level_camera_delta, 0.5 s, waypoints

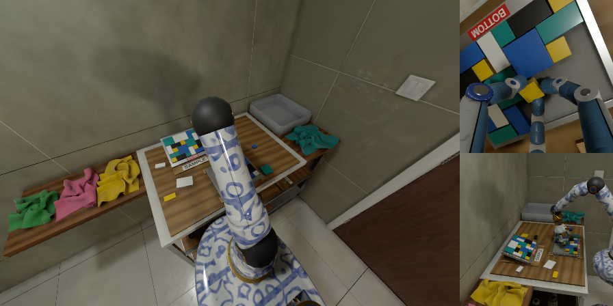R -8 648 483, 14 96 -23, -86 23 46, 22, tips 0 -22 147, 12 7 144, -17 12 147. Base. Head -30 48. Camera 710, 0 74 67, 100 0 0

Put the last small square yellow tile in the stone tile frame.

R498507501499504497485t500506498i500500500m506492497 B500500500 E501500
